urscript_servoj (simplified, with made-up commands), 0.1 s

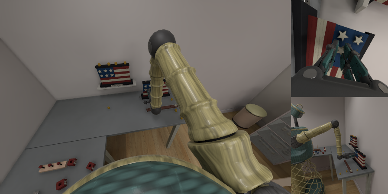R joints 114 -5 -1 114 6 89 -87, 826 -205 115, 100 -3 -1, 1 0 100, 16. Torso joints 673. Base. Head -12 44. Camera 131 -17 726, 71 -15 -69, -20 -98 0
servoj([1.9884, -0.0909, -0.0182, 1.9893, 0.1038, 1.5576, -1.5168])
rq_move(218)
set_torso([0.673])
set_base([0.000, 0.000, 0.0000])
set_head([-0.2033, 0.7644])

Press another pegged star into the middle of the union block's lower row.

servoj([1.9871, -0.0918, -0.0185, 1.9899, 0.1044, 1.5601, -1.5175])
rq_move(254)
set_base([0.000, 0.000, -0.0001])
